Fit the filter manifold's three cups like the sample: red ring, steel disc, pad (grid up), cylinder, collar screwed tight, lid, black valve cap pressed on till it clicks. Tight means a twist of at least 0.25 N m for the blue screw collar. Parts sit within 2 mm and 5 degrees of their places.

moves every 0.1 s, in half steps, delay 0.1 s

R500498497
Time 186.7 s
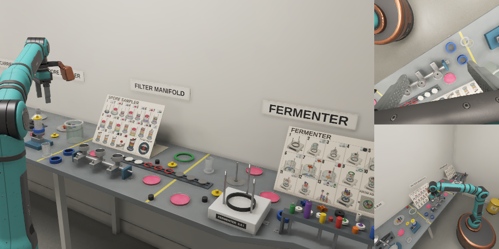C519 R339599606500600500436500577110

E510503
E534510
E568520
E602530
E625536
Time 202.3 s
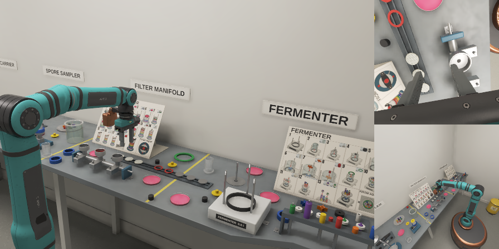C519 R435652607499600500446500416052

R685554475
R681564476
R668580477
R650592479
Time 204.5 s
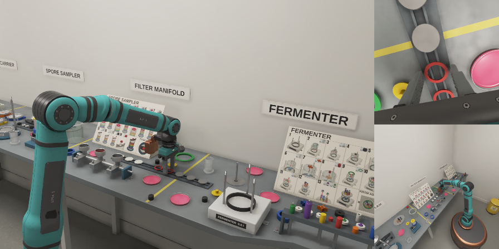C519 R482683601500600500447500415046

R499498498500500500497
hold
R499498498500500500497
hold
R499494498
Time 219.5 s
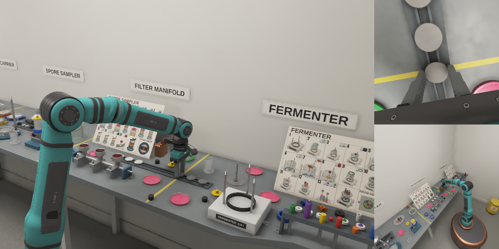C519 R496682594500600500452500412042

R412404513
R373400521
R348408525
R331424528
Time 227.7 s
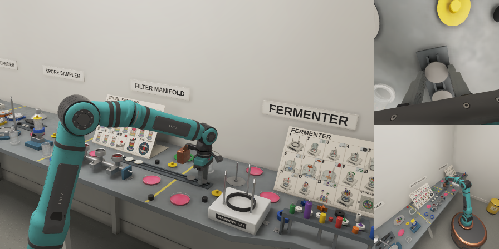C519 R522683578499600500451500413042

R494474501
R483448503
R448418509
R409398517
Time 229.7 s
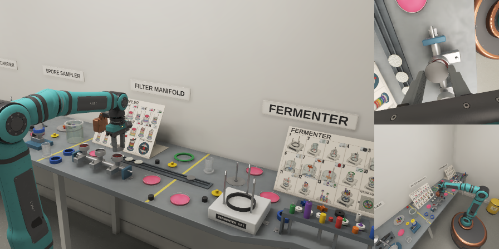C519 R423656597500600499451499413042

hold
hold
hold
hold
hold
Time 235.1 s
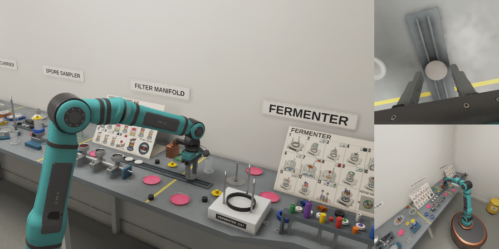C519 R509681586500600500449499414052

hold
R497498499500500500497
R497498499
R497498499502500499497
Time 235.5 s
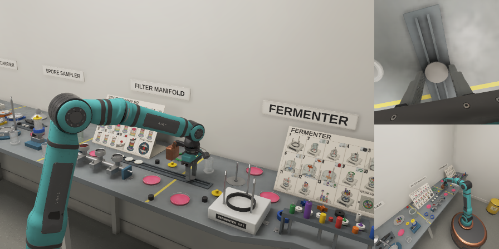C519 R509683586500600500449499414046

hold
R499498498500500500497
hold
R497494499
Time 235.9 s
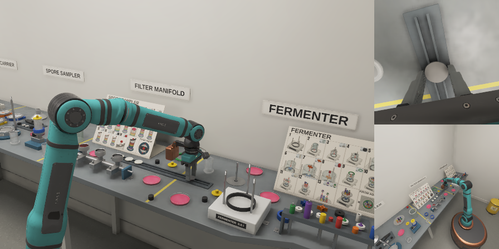C519 R509683586500600500449500414042

R496476500
R486452504
R456424512
R418406523
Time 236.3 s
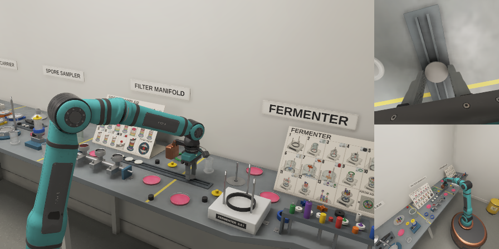C519 R509681586500600500449499414042

R379404534
R352416541
R336434545
R328448548
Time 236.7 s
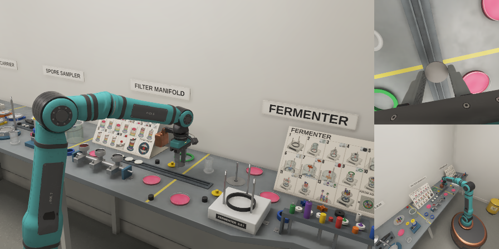C519 R493667591500600500449500414042

R325458550
R325464550
R322466549501498502500
R322468549
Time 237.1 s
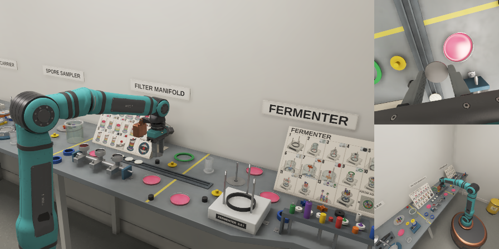C519 R470660597500600499449500414042

R322468549
R323468550
R323468550
R323466549
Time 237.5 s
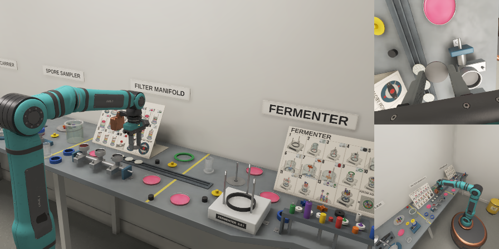C519 R438654606501600499450500414042

R323466549
R322468548
R323476550
R323488549
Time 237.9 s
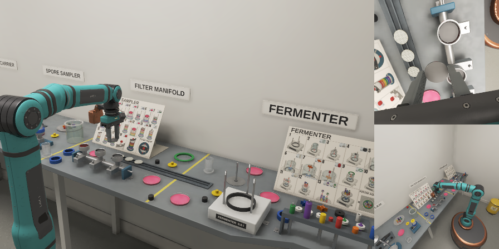C519 R411649615501600499450500414042

R329512548
R345536544
R382554532
R424558521
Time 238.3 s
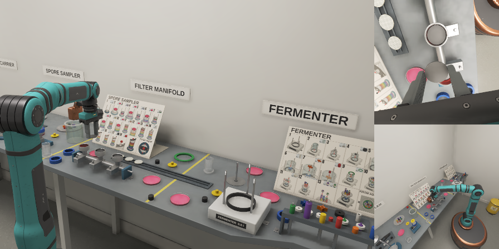C519 R384650622501600499450500414042

R462544510
hold
R495508499
hold
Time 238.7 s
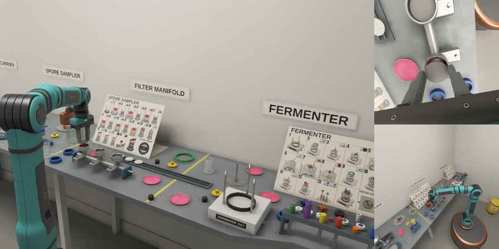C519 R374658625500600499450500414042

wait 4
R501496497
hold
hold
R501506497
R501514497
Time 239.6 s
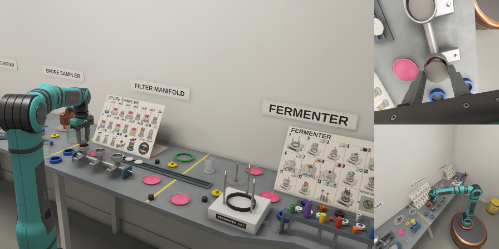C519 R374658625500600500450499414042

R501520497
R501520497
R501514497
R500506496500500500510
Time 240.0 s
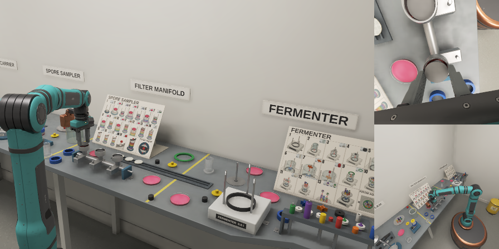C519 R374661625500600500450500414042

hold
hold
R499498498
R499496498
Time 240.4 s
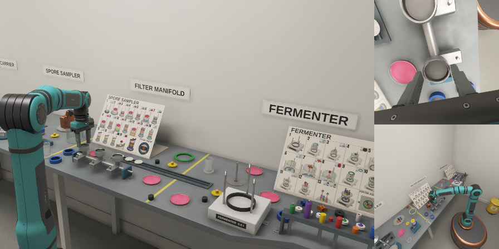C519 R374662625500600500450499414052

R502480499
R510460501
R539444512
R574444524
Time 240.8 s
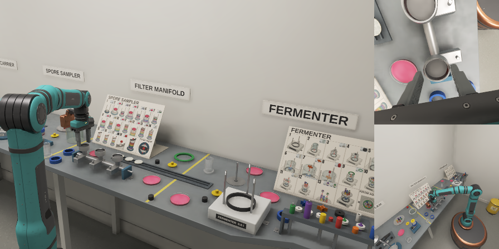C519 R374661625500600499450499414052

R612468537
R635502546
R644542549
R641570548
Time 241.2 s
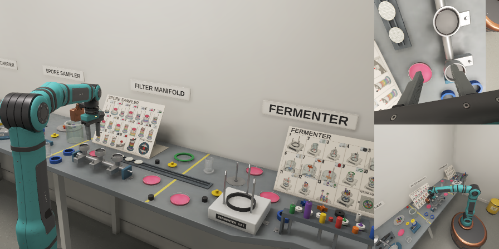C519 R389654630499600500450499414052

R628596541
R611606535
R579600524
R550580515
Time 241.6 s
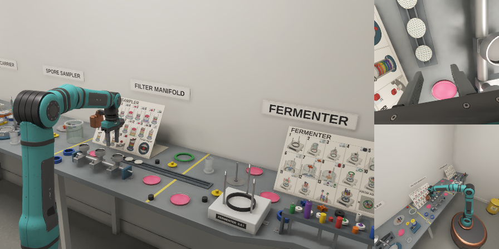C519 R410667638499600499450499414052

R524548505
R510524501
R502506499502502499500
R499500498
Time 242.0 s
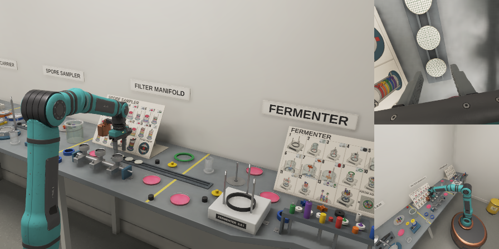C519 R416677640499600499450499414052

hold
hold
R497508499
R497518499
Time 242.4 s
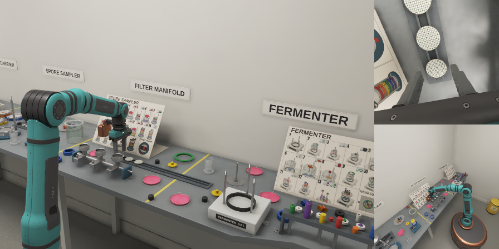C519 R416678640500600500449500414052

R497528502
R498530501
R497522499
R499512498500500500497
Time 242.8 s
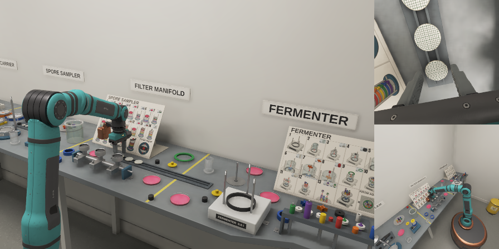C519 R416682641500600500449500414052

hold
R501498497500500500497
R501498497
R501498497500500500497
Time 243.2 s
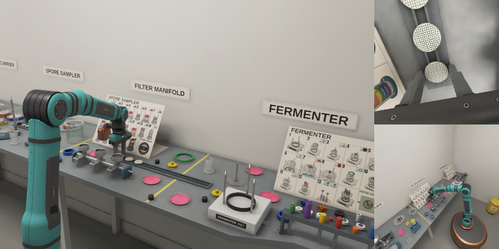C519 R416683641500600500449500414046

hold
R499498498500500500497
hold
R498492497
R499472494
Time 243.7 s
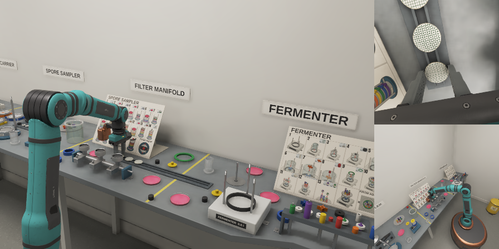C519 R416683641500600500449500414042

R496444489
R484402470
R468370447500498500500
R450354416
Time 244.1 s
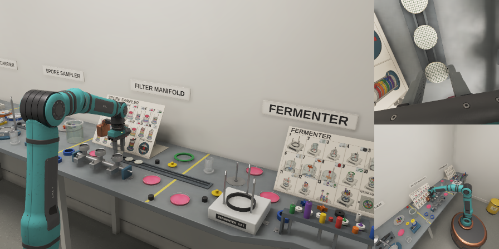C519 R415675638500600500449499414042

R437362393500496500500
R430400379
R427446378500496500500
R441496400
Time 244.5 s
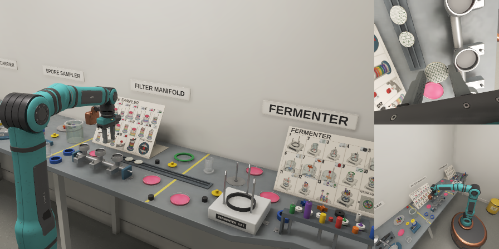C519 R405654622500600500450500413042

R458528430
R478532460
R489522481
hold
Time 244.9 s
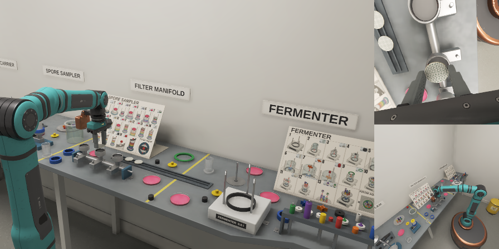C519 R398657611500600500451500413042

hold
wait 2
R500504500
R500512500
R500518500
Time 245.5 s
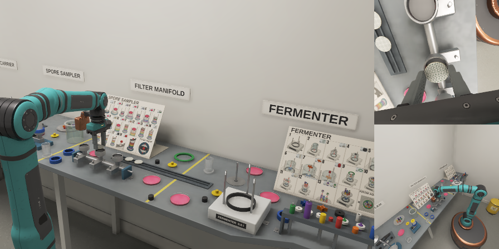C519 R398658611500600500451500413042

R501520497
hold
R501506497500500500510
hold
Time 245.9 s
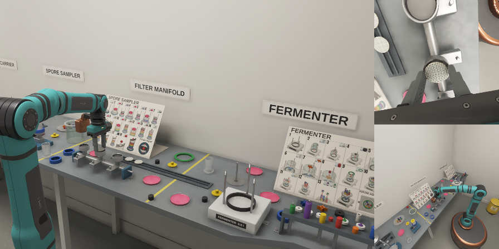C519 R398661611500600500451500413042

R499498498
hold
R499494498
R503478498
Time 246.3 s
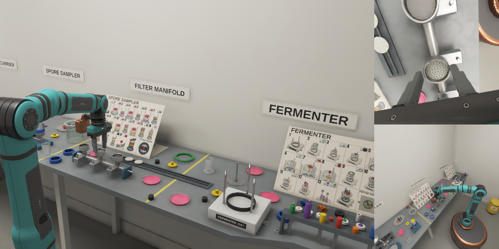C519 R398662611500600500451500413052

R512458500
R543444511
R578444521
R619470533
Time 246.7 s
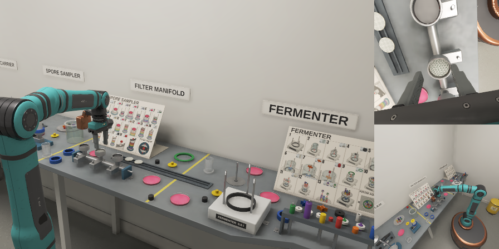C519 R401656612500600500451500413052

R643502540500502500500
R651542542
R650570543
R635596536
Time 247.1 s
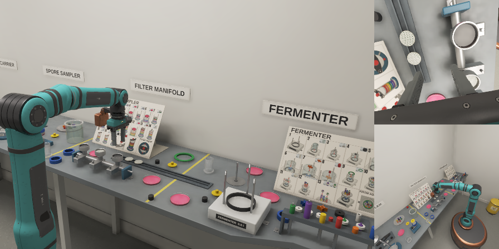C519 R423657619499600500451499413052

R616606531
R584600522
R554582513
R525550504
